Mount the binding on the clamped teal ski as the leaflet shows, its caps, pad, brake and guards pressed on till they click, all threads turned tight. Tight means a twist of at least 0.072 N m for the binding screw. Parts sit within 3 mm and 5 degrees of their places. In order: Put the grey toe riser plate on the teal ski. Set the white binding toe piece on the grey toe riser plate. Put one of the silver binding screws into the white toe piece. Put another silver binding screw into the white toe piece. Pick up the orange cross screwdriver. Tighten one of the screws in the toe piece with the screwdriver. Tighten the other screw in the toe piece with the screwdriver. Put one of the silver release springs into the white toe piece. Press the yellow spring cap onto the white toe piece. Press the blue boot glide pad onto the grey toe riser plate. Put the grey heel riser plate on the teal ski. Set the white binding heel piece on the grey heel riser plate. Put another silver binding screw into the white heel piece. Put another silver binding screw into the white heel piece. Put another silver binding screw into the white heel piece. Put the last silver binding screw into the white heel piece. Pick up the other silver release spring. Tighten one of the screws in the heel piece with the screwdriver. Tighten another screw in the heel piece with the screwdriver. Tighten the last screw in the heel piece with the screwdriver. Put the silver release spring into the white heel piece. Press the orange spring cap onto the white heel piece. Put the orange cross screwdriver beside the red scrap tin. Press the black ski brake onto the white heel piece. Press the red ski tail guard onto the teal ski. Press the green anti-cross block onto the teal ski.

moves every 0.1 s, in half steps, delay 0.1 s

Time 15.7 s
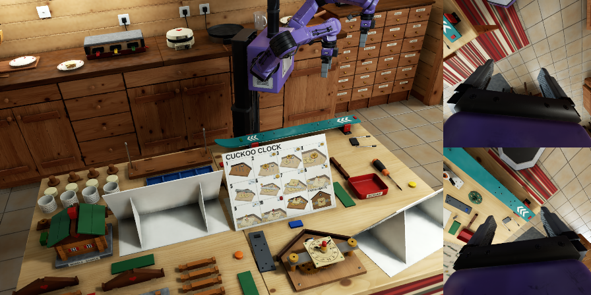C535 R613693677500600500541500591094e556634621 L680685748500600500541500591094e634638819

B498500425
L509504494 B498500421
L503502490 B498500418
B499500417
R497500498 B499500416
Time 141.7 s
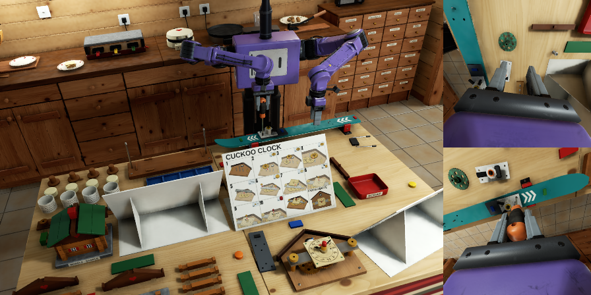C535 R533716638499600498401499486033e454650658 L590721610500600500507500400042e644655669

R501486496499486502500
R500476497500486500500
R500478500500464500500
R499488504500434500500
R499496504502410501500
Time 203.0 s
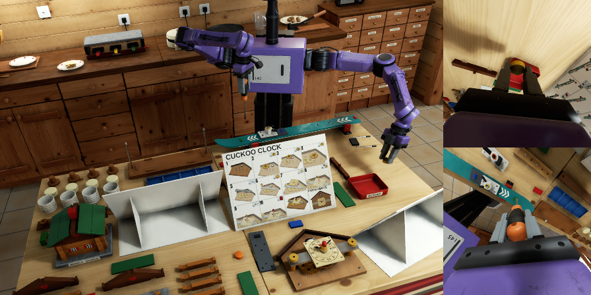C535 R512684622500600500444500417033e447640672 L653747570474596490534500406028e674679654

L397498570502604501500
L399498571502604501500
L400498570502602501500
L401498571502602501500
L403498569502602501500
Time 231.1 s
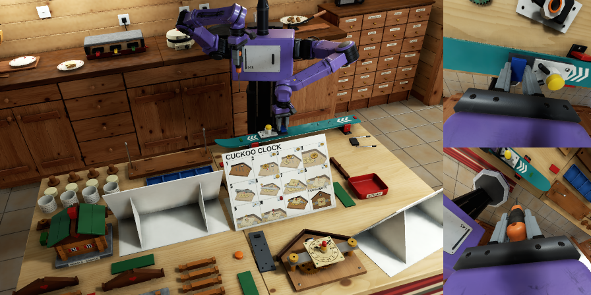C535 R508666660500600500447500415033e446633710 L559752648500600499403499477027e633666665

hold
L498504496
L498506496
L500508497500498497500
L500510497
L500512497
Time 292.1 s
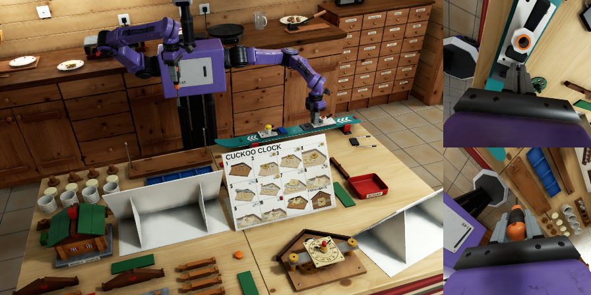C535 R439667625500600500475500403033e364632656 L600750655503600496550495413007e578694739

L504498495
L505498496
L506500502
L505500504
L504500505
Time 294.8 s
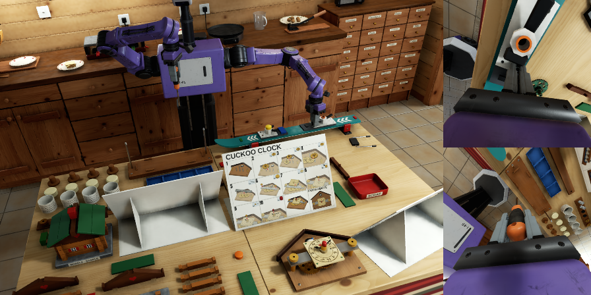C535 R438667625500600500475500403033e364632656 L601754655503600497549495413007e578693738

hold
hold
hold
L500500500
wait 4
L500500500500500500510
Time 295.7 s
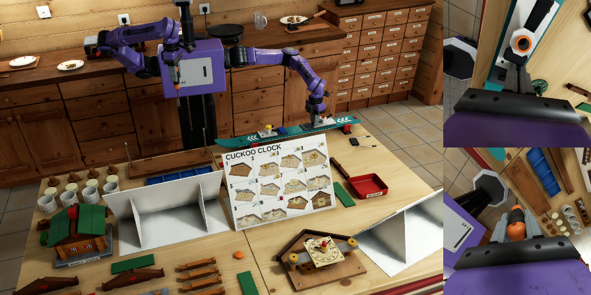C535 R439667625500600500475500403033e364632656 L601754655503600497549496413007e578693738

L500500500500500500507
hold
hold
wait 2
L492470494500508500500
L482442484500518500500
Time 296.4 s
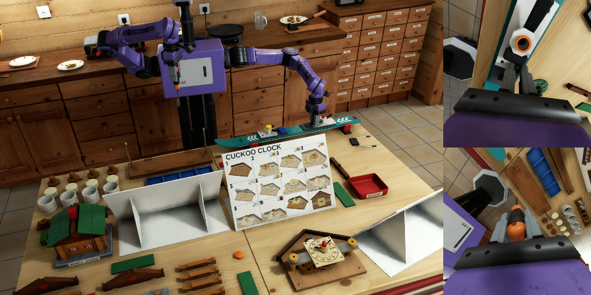C535 R439667625500600500475500403033e364632656 L601753655503600497549496413014e578693738

L454436458500542500500
L427450435500564500500
L406472416502580501500
L396486409502588501500
L394496405502590501500
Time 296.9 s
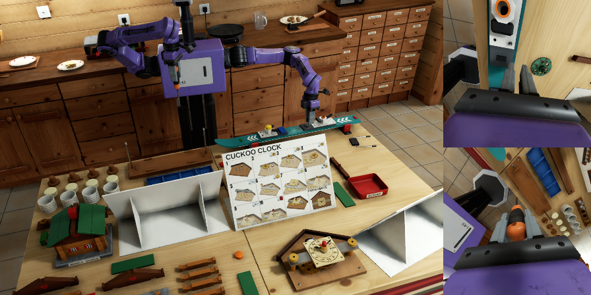C535 R439667625500600500475500403033e364632656 L591744646502600496520496402014e580689731

L393500406502592501500
L393500406502592501500
L393500406500590500500
L394500405500590500500
L392500404500590500500
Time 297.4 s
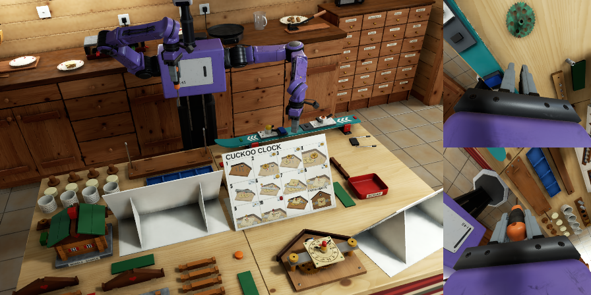C535 R439667625500600500475500403033e364632656 L569743626499600498457498410014e580675709

L392500404500592500500
L392500404500592500500e448484386
L392502404500592500500e442496391
L394510405500590500500e435508393
L402532411498590499500
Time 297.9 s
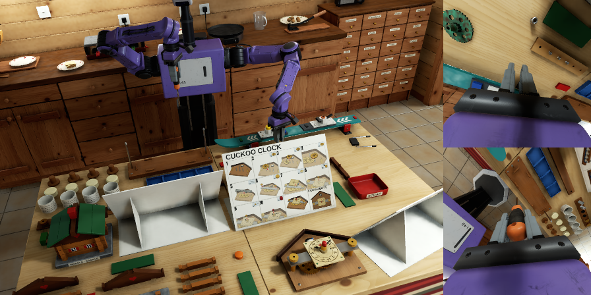C535 R439667625500600500475500403033e364632656 L547743606499600500411499455014e571669685

L414558422498588499500
L440578447498570499500
L467582470497548500500
L488562489
L498534496497510500500
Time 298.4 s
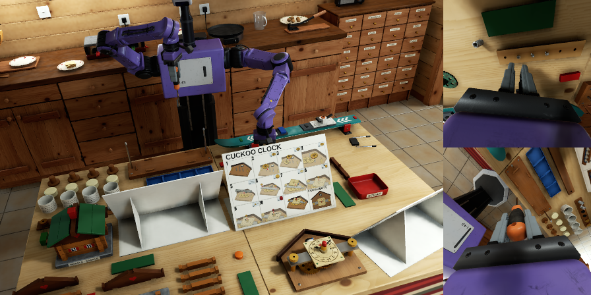C535 R438667625500600500475500403033e364632656 L531754592500600500400500509014e559675668

hold
hold
L500500500500500500500
hold
L502500501
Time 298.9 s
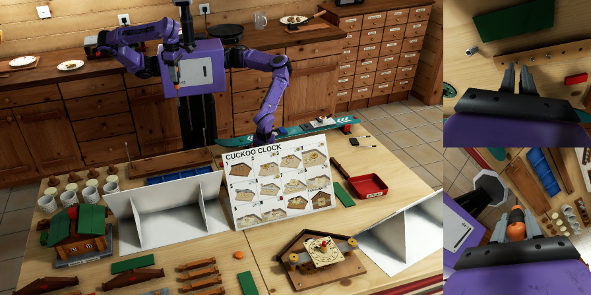C535 R439667625500600500475500403033e364632656 L531758591500600499401500513014e558677667

L502500501500500500503
hold
hold
hold
L500508500
L500522500
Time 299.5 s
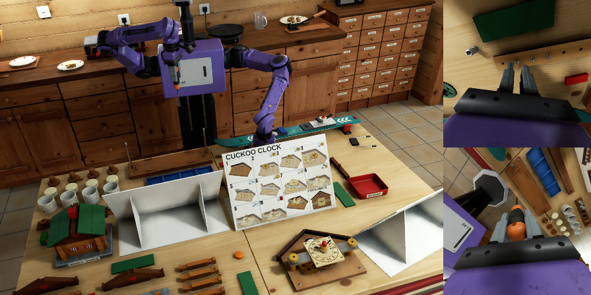C535 R439667625500600500475500403033e364632656 L531758591500600500401500513017e558677667

L500532500
L499534502
L499528502
L500522500500500500500e498518496
L500516500
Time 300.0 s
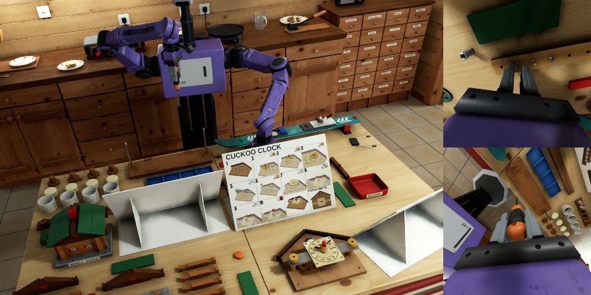C535 R439667625500600500475500403033e364632656 L531764592500600500401500513017e557679666

L502510501
hold
hold
hold
L499500502500500500482
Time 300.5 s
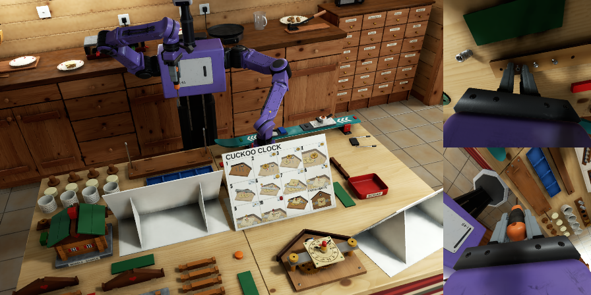C535 R439667625500600500475500403033e364632656 L531766592500600500401500513017e557681666

hold
L500500500
hold
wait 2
L500462500
L503426502500498500500
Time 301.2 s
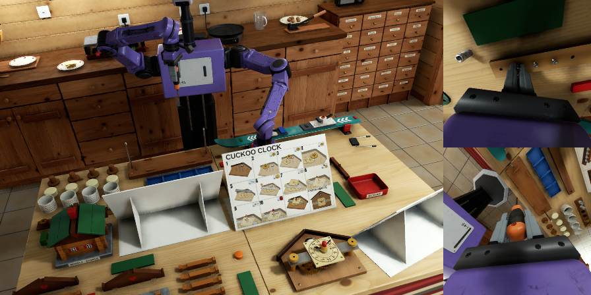C535 R439667625500600500475500403033e364632656 L531765592500600500401500513007e557681666

L520398520500484500500
L539398545503470500500
L564422571503456500500e560462576
L582452590502446501500e570480596
L595478600502442501500e572496610
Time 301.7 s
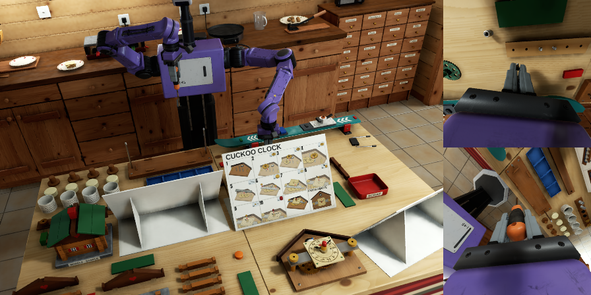C535 R438667625500600500475500403033e364632656 L538748599500600500400500496007e564672674

L599492605502440501500
L599496608503440500500
L599500608501440498500
L599500608501440498500
L599502608501440498500
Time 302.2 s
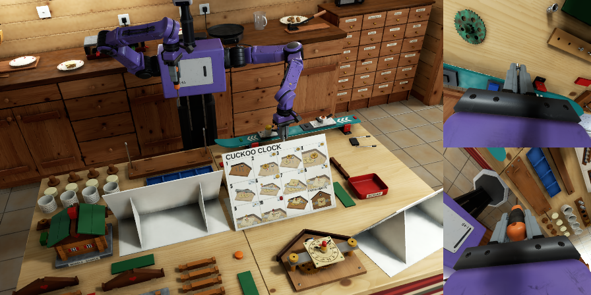C535 R439667625500600500475500403033e364632656 L561746622500600499412500452007e579674703

L599502608503440500500
L601502609503440500500
L599502608503440500500
L599502608503440500500
L599502608501440498500
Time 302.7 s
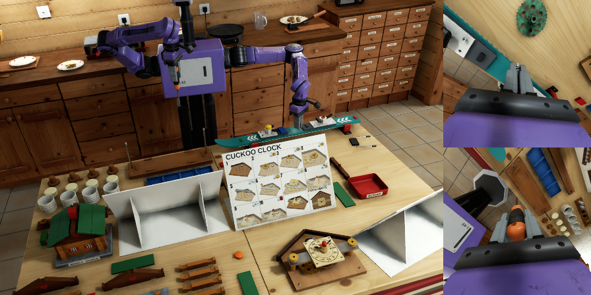C535 R439667625500600500475500403033e364632656 L579746642500600500437500422007e581684724

L600504606501440498500
L589510595501448498500
L572514580503456500500
L546514552503472500500
hold
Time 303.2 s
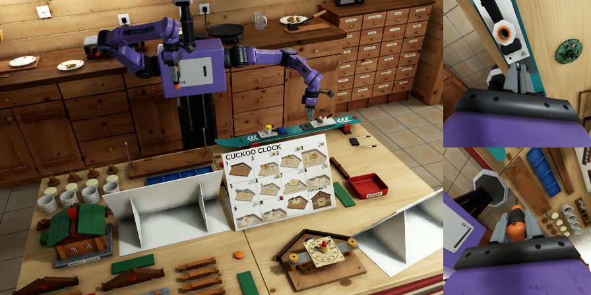C535 R439667625500600500475500403033e364632656 L597747661500600500469500405007e577695742

L508504509
hold
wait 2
L500502503
L500506503500500503500
L499508502502500504500
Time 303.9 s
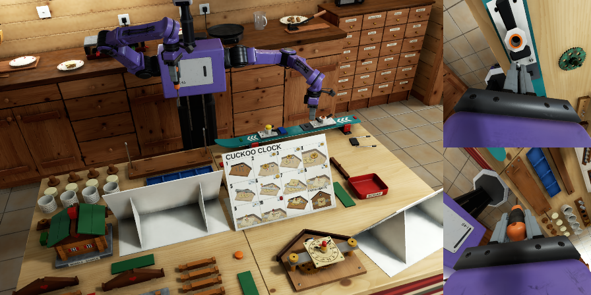C535 R439667625500600500475500403033e364632656 L599748663500600501473501404007e576696744

L499510502
L499512502
L500512500
L500512500
L500512500
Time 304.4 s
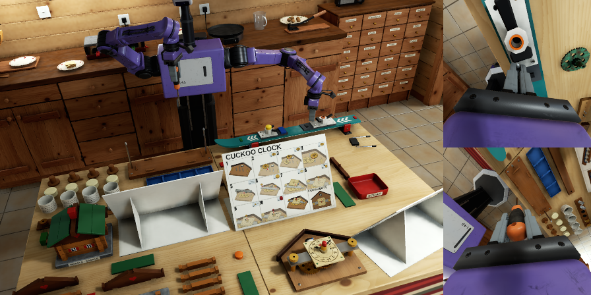C535 R439667625500600500475500403033e364632656 L598751663498600502473501404007e576696743

L500512500
L500512500
L500512500
L500510500
L499508502
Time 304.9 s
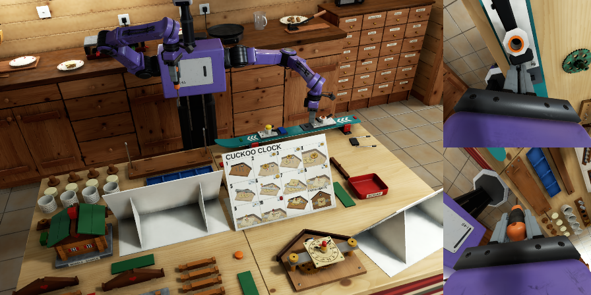C535 R439667625500600500475500403033e364632656 L598753663498600502473501404008e576696743

L499506502
L500500500
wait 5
L500500503500500500510
L500500503500500500507
hold
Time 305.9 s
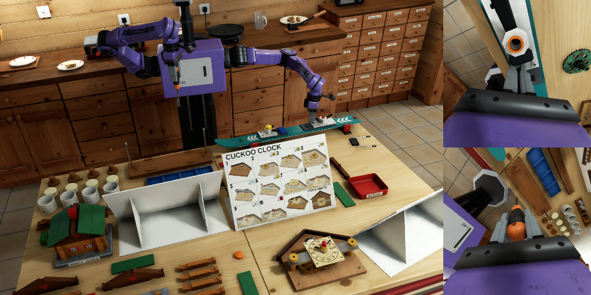C535 R439667625500600500475500403033e364632656 L598754663498600502473501404018e576696743

hold
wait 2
L492466494500502500500
L480436483500506500500
L455430456500514500500
L428448433500524500500
